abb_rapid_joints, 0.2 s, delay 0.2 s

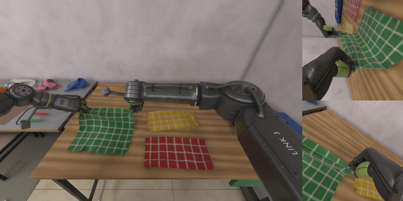R joints 99 5 -97 83 58 -71 90, 567 101 900, 6 15 -99, 100 -1 6, 0, tips 15 48 123, 23 53 126, 3 48 126, -12 47 122, -28 49 109. L joints 97 71 -99 85 133 -52 -110, 568 351 899, 63 -5 -78, 9 100 1, 0, tips 12 -46 123, 22 -49 125, 5 -53 128, -13 -47 122, -28 -49 109. Torso joints 310. Base. Head 0 36. Camera 126 3 1294, 80 0 -60, 0 -100 0
T_ROB_R: MoveAbsJ [98.6,4.7,-97.2,83.4,58.4,-71.1,89.6], vmax, fine, tool0;
T_ROB_R: g_MoveTo 0.0;
T_ROB_R: Set_thumb [14.6,47.5,122.5];
T_ROB_R: Set_index [22.7,52.7,126.4];
T_ROB_R: Set_middle [2.8,47.7,125.9];
T_ROB_R: Set_ring [-12.3,46.8,121.5];
T_ROB_R: Set_little [-27.5,49.0,109.0];
T_ROB_L: MoveAbsJ [96.9,70.7,-99.2,84.9,132.9,-51.5,-110.5], vmax, fine, tool0;
T_ROB_L: g_MoveTo 0.0;
T_ROB_L: Set_thumb [11.7,-45.9,123.1];
T_ROB_L: Set_index [22.1,-48.9,125.2];
T_ROB_L: Set_middle [4.8,-52.7,127.5];
T_ROB_L: Set_ring [-12.7,-46.8,122.0];
T_ROB_L: Set_little [-27.6,-48.8,109.2];
Set_torso [310.0];
Set_base [0.0,0.0,0.0];
Set_head [0.0,36.0];

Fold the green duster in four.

T_ROB_R: MoveAbsJ [97.7,4.6,-98.4,92.8,53.1,-75.4,99.1], vmax, fine, tool0;
T_ROB_R: Set_thumb [21.4,81.3,100.2];
T_ROB_R: Set_index [18.5,25.7,112.5];
T_ROB_R: Set_middle [4.9,35.4,119.0];
T_ROB_R: Set_ring [-12.3,46.7,121.6];
T_ROB_R: Set_little [-27.9,49.5,109.0];
T_ROB_L: MoveAbsJ [94.3,77.6,-99.0,92.5,133.3,-46.4,-114.2], vmax, fine, tool0;
T_ROB_L: Set_thumb [20.4,-82.8,99.6];
T_ROB_L: Set_index [18.0,-26.6,112.8];
T_ROB_L: Set_middle [5.0,-35.6,118.2];
T_ROB_L: Set_ring [-12.7,-46.7,122.0];
T_ROB_L: Set_little [-27.9,-48.4,109.1];
Set_base [0.1,-0.3,0.0];
Set_head [0.0,36.1];
